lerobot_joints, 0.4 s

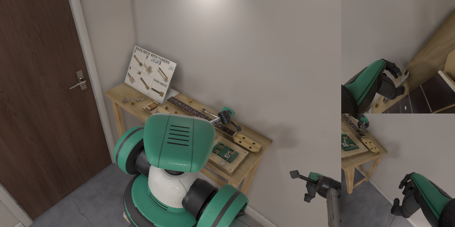R joints 39 130 -32 128 122 -38 -2, 391 -377 1068, 0 0 -100, 98 22 0, 18, tips 17 24 106, 17 70 108, 7 43 74, -10 41 66, -21 39 59. L joints 56 8 -34 65 -12 -67 26, 723 168 893, 24 38 -89, -97 1 -25, 29, tips 15 -24 124, 24 -68 125, 6 -69 125, -10 -41 66, -21 -39 60. Torso joints 248. Base. Camera -319 -311 1890, 56 51 -65, 67 -74 0
{"right_j1.pos": 39.1, "right_j2.pos": 130.5, "right_j3.pos": -32.0, "right_j4.pos": 127.8, "right_j5.pos": 122.1, "right_j6.pos": -38.4, "right_j7.pos": -1.8, "right_grip.pos": 18, "right_thumb_x.pos": 16.6, "right_thumb_y.pos": 24.0, "right_thumb_z.pos": 106.3, "right_index_x.pos": 17.0, "right_index_y.pos": 69.8, "right_index_z.pos": 107.7, "right_middle_x.pos": 6.5, "right_middle_y.pos": 43.4, "right_middle_z.pos": 73.7, "right_ring_x.pos": -10.1, "right_ring_y.pos": 40.6, "right_ring_z.pos": 65.7, "right_little_x.pos": -21.1, "right_little_y.pos": 39.5, "right_little_z.pos": 59.2, "left_j1.pos": 55.6, "left_j2.pos": 7.9, "left_j3.pos": -34.3, "left_j4.pos": 65.2, "left_j5.pos": -11.8, "left_j6.pos": -66.8, "left_j7.pos": 26.0, "left_grip.pos": 31, "left_thumb_x.pos": 14.9, "left_thumb_y.pos": -24.4, "left_thumb_z.pos": 124.2, "left_index_x.pos": 24.0, "left_index_y.pos": -68.4, "left_index_z.pos": 125.1, "left_middle_x.pos": 6.2, "left_middle_y.pos": -69.1, "left_middle_z.pos": 125.5, "left_ring_x.pos": -9.7, "left_ring_y.pos": -40.6, "left_ring_z.pos": 66.5, "left_little_x.pos": -21.1, "left_little_y.pos": -38.8, "left_little_z.pos": 59.9, "t1.pos": 247.5, "forward.pos": 0.0, "left.pos": 0.0, "turn_left.pos": 0.0}

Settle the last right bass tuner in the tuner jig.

{"right_j1.pos": 38.9, "right_j2.pos": 130.4, "right_j3.pos": -32.1, "right_j4.pos": 127.8, "right_j5.pos": 122.0, "right_j6.pos": -38.2, "right_j7.pos": -1.7, "right_grip.pos": 19, "right_thumb_x.pos": 16.5, "right_thumb_y.pos": 24.1, "right_thumb_z.pos": 106.3, "right_index_x.pos": 17.6, "right_index_y.pos": 70.1, "right_index_z.pos": 107.7, "right_middle_x.pos": 6.5, "right_middle_y.pos": 43.3, "right_middle_z.pos": 73.4, "right_ring_x.pos": -10.2, "right_ring_y.pos": 40.6, "right_ring_z.pos": 65.8, "right_little_x.pos": -20.7, "right_little_y.pos": 39.5, "right_little_z.pos": 59.3, "left_j1.pos": 56.0, "left_j2.pos": 13.5, "left_j3.pos": -30.8, "left_j4.pos": 77.5, "left_j5.pos": 0.1, "left_j6.pos": -74.1, "left_j7.pos": 21.6, "left_grip.pos": 30, "left_thumb_x.pos": 14.8, "left_thumb_y.pos": -23.9, "left_thumb_z.pos": 124.2, "left_index_x.pos": 23.8, "left_index_y.pos": -68.3, "left_index_z.pos": 125.2, "left_middle_x.pos": 6.2, "left_middle_y.pos": -69.1, "left_middle_z.pos": 125.5, "left_ring_x.pos": -9.7, "left_ring_y.pos": -40.7, "left_ring_z.pos": 66.5, "left_little_x.pos": -20.8, "left_little_y.pos": -38.7, "left_little_z.pos": 59.9, "t1.pos": 248.7, "forward.pos": 0.0, "left.pos": 0.0, "turn_left.pos": 0.0}
